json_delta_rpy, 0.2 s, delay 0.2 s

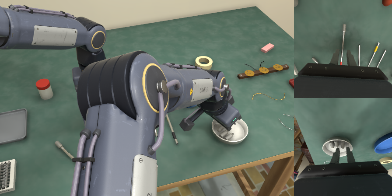R 699 -215 33, 40 -24 -88, 50 87 0, 21. L 614 127 65, 0 0 -100, 58 -82 0, 24. Camera 131 -233 655, 65 29 -70, 38 -92 -2

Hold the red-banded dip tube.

{}
